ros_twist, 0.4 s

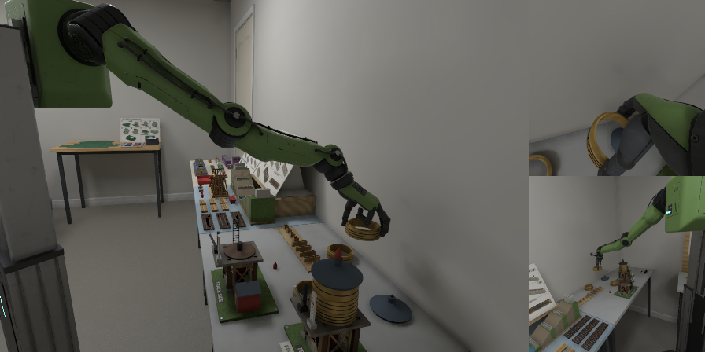R 516 -654 180, 13 -1 -99, 12 -99 2, 90, tips 15 -6 124, 24 99 125, 7 100 125, -10 43 56. Base. Camera -264 -889 524, 77 59 -26, 61 -79 3

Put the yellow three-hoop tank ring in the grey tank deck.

twist: {linear: {x: -0.073, y: 0.094, z: -0.027}, angular: {x: -0.27, y: 0.02, z: 0.38}}
gripper: {position: 0.076}
thumb: {thumb_x: 0.000, thumb_y: 0.000, thumb_z: 0.000}
index: {index_x: -0.003, index_y: 0.000, index_z: -0.001}
middle: {middle_x: 0.000, middle_y: 0.000, middle_z: 0.000}
ring: {ring_x: 0.000, ring_y: 0.000, ring_z: 0.000}
cmd_vel: {linear: {x: 0.000, y: 0.000}, angular: {z: 0.000}}
